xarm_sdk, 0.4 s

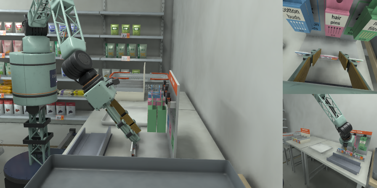R 735 -826 75, 64 0 -77, 0 -100 -1, 82. Base. Camera 780 -1811 458, -2 97 -22, 100 2 2
arm.set_servo_cartesian([735.2, -825.7, 74.8, -179.5, -39.5, -0.5])
arm.set_gripper_position(398)
base.move(0.0, 0.0, 0.0)

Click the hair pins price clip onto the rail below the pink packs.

arm.set_servo_cartesian([734.9, -826.2, 76.3, -179.6, -39.4, -0.4])
arm.set_gripper_position(437)
base.move(-0.1, 0.1, 0.0)
